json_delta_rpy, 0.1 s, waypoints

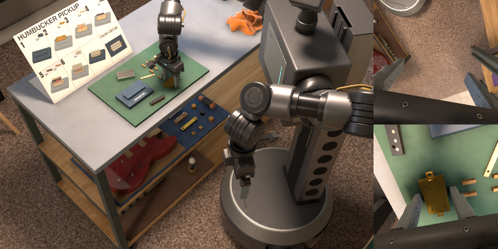R 473 -218 28, 0 0 -100, 62 -79 0, 52. L 349 435 294, 0 0 -100, 0 100 0, 110. Camera 546 1049 1301, -6 -63 -78, -99 13 -3

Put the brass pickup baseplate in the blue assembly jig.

{"right": {"position": {"x": 0.2, "y": 0.1, "z": -0.2}, "grip": 0.32}, "left": {"position": {"x": 0.0, "y": 0.1, "z": 0.0}}}
